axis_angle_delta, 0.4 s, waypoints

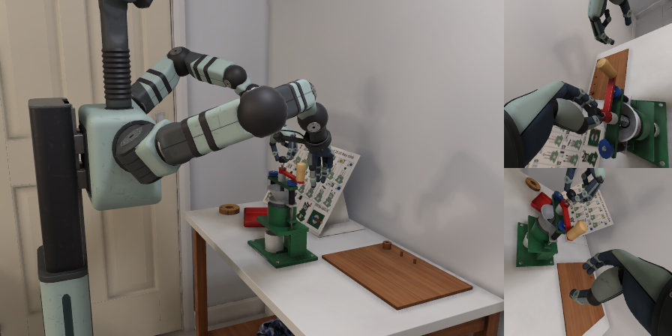R 506 -191 278, -1 1 -100, 75 66 0, 42, tips 13 12 104, 20 66 105, 5 67 105, -8 34 55. L 514 13 296, 0 0 -100, -78 63 0, 14, tips 12 -23 104, 20 -49 105, 5 -51 105, -9 -36 47. Base. Camera -131 -1227 609, 39 89 -24, 92 -40 0

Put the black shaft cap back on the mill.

right position: 0.0 0.0 -0.1; gripper: 4.2; thumb: 0.0 0.0 0.0; index: 0.0 0.0 0.0; middle: 0.0 0.0 0.0; ring: 0.0 0.0 0.0
left position: -0.1 0.1 -1.0; rotation: -0.98 -0.21 0.03 1.1; gripper: 0.0; thumb: 0.1 -1.5 -0.5; index: -0.2 0.8 -0.3; middle: 0.0 0.6 -0.3; ring: 0.0 0.0 0.0
